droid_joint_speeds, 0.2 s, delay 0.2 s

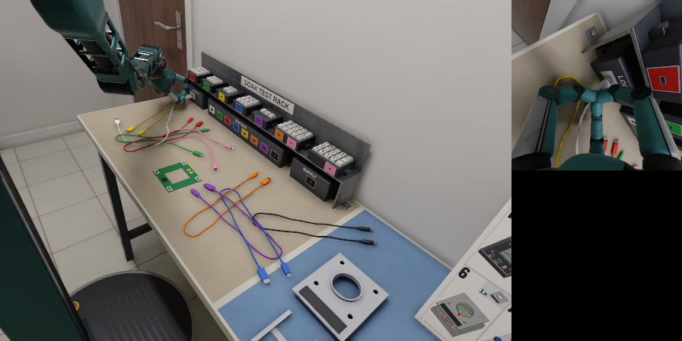R joints -50 32 59 5 -53 96, 522 411 31, 71 -5 -71, 32 -87 38, 0, tips 0 -9 137, 6 3 136, -8 5 137. Torso joints 692. Base. Camera -30 -603 554, 56 57 -60, 76 -64 9

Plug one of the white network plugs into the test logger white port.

[0.07, 0.12, -0.20, 0.07, 0.07, -0.10, 1.00, 0.000, 0.010, -0.006, -0.010, -0.010, -0.011, 0.010, -0.005, -0.011, 0.000, 0.000, 0.000, 0.00]
